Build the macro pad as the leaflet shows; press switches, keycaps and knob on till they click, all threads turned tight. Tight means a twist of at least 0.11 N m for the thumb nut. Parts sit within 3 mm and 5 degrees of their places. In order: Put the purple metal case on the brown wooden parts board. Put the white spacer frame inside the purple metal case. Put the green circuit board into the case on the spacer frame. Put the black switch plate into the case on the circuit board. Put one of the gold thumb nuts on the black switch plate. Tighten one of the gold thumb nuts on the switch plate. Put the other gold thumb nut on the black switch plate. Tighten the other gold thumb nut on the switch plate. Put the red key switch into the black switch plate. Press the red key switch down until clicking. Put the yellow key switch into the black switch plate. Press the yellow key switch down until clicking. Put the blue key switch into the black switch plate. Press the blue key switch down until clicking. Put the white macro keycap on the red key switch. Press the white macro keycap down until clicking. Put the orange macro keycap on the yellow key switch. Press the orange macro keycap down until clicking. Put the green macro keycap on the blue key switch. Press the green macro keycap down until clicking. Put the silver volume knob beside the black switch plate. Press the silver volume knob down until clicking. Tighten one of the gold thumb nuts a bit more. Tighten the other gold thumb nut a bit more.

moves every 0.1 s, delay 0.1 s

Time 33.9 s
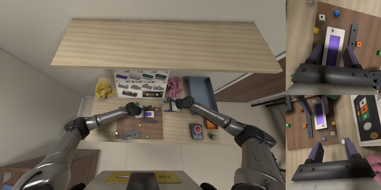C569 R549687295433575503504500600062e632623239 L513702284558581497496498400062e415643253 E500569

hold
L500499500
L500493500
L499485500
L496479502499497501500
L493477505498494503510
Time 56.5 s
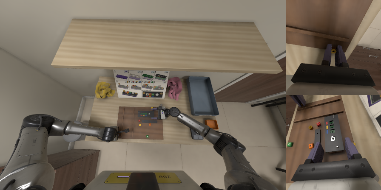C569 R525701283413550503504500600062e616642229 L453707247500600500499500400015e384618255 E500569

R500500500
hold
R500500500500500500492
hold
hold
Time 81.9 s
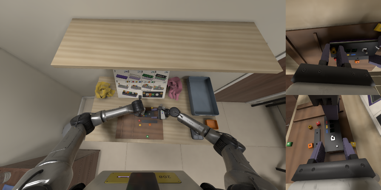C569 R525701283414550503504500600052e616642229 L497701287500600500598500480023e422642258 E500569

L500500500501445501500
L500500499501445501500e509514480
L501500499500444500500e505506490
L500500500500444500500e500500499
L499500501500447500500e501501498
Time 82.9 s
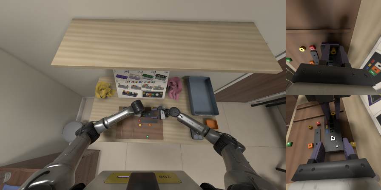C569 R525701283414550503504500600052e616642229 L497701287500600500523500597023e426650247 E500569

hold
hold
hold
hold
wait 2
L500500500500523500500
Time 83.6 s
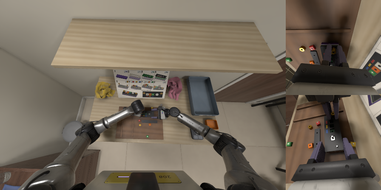C569 R525701283414550503504500600052e616642229 L497701287500600500523500597014e426650247 E500569

L500500500500547500500
L500500500500556500500
L500500500500556500500
L500500500500556500500
L500500500500556500500
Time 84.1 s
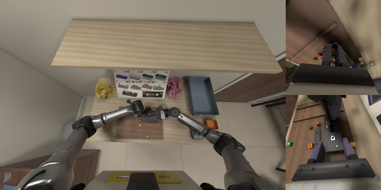C569 R525701283414550503504500600052e616642229 L498701287500600500583500555014e423644256 E500569

L500500500500556500500
L500500500500556500500
L500500500500556500500
L500500500500556500500
L500500500500556500500e501479521
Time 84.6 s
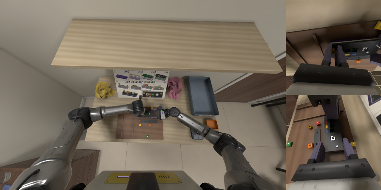C569 R525701283414550503504500600052e616642229 L498701287500600500590500456014e421634267 E500569

L500500500500556500500
L500500500500556500500
L500500500500556500500
L500500500500556500500
L500500500500556500500
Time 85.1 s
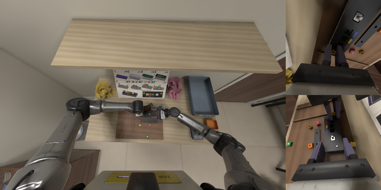C569 R525701283414550503504500600052e616642229 L498701287500600500507500400014e423624277 E500569

L500500500500556500500
L500500500500556500500
L500500500500556500500
L500500500500556500500e513479515
L500500500500556500500
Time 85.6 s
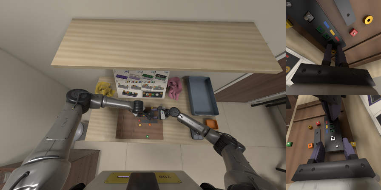C569 R525701283414550503504500600052e616642229 L498701287500600500418500443014e427614285 E500569

L500500500500556500500
L500500500500556500500
L500500500500556500500e509490506
L500500500500556500500e505495503
L500500500500556500500e503498501
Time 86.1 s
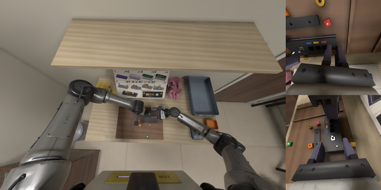C569 R525701283414550503504500600052e616642229 L497701287500600499409500542014e433604291 E500569

L500500500500556500500
L500500500500552500510
L500500500500533500509
L500500500500512500500
hold
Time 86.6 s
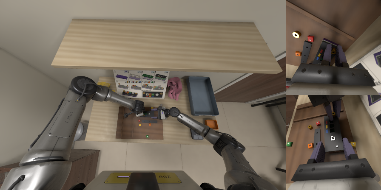C569 R525701283414550503504500600052e616642229 L497702287500600499476500597019e437600293 E500569

L500500501501500500500
hold
L500500500500500500500
hold
hold
hold
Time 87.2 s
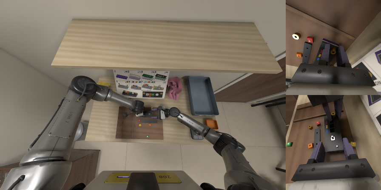C569 R525701283414550503504500600052e616642229 L497702287500600500478500598023e438600293 E500569

hold
L500500500500477500500
L500500500500454500500
L499501499500444500500
L500500500500444500500
L500500500500444500500
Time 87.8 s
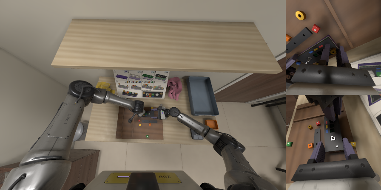C569 R525701283414550503504500600052e616642229 L497702287500600500424500565023e433605290 E500569

L500500500500444500500
L500501499500444500500
L500500500501444500500
L500500500501444500500
L500500500500444500500
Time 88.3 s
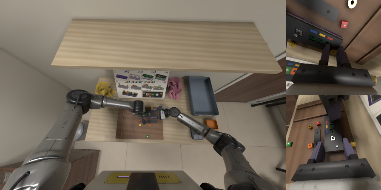C569 R525701283414550503504500600052e616642229 L498701287500600500406500467023e426616284 E500569

L500501500500444500500
L500500500500444500500
L500500499500444500500
L500500500501444500500
L500501500501444500500
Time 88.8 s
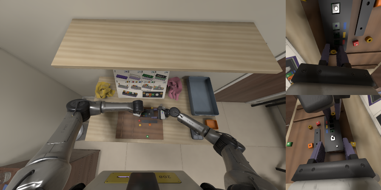C569 R525701283414550503504500600052e616642229 L497701287500600499481499402023e422626275 E500569

L500501500500445500500
L500500500500444500500
L500500500500444500500
L500500499500444500500
L500500499501444500500
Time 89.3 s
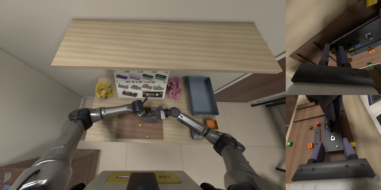C569 R525701283414550503504500600052e616642229 L497702287500600499575499434023e421636265 E500569

L500500500501444501500
L500500500500444500500
L501500500500444500500
L500501500500445500500
L500501500500444500500e509515480
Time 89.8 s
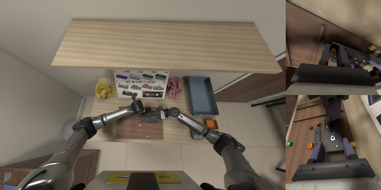C569 R525701283414550503504500600052e616642229 L498701287500600500595500531023e424646253 E500569

L500500500500444501500e507509487
L500500500500444501500e504504495
L500500500500448500500
L500500500500467500500
L501500499500488500500e502501498
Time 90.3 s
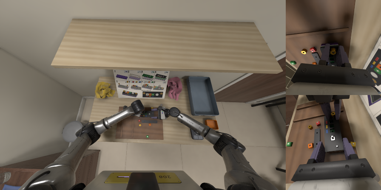C569 R525701283414550503504500600052e616642229 L497701287500600500527500596023e427651246 E500569

hold
L499500501501500500477
hold
hold
hold
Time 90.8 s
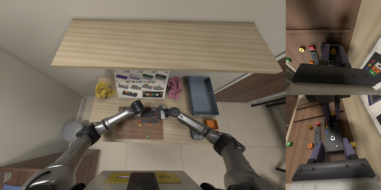C569 R525701283414550503504500600052e616642229 L497702287500600500523500597020e427651245 E500569

hold
hold
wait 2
L500500500500523500500
L500500500500546500500
L500500500500555500500
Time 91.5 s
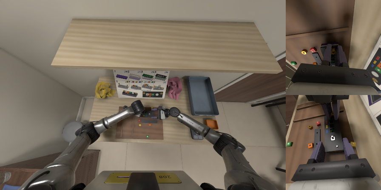C569 R525701283414550503504500600052e616642229 L497702287500600500544499590015e426650247 E500569

L500500500500554500500
L500500500500555501500
L500500500500555501500
L500500500500555500500
L500500500500555500500
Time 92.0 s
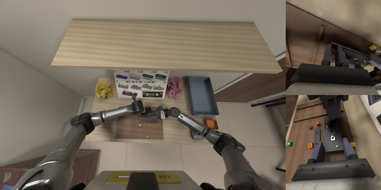C569 R525701283414550503504500600052e616642229 L498702287500600500600500510015e422641259 E500569

L500500500499556500500
L500500500499555500500
L500500500500555500500
L500500500500556500500
L500500500500557500500
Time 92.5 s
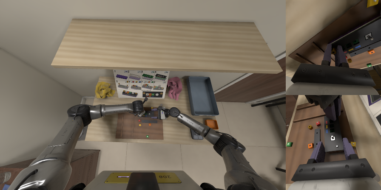C569 R525701283414550504504500600052e616642229 L497702287500600500561500420015e421632270 E500569

L500500500500552500500
L500499500500533500500
hold
hold
hold
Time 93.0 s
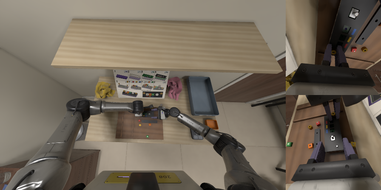C569 R525701283413550504504500600052e616642229 L497702287500600500505500400014e422625276 E500569

hold
hold
L501499500
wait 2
L501499500500523500500
L501499500500545500500
L501499500500553500500
L500499500499553500500e508479517
L499499501499553500500
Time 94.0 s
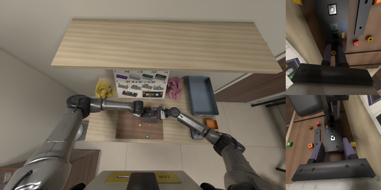C569 R525701283413550504504500600052e616642229 L498702287500600500456500410015e424620280 E500569

L499499501500553500500
L500499500500554500500
L500499500500554500500
L500499501500553500500
L501499501500550500500
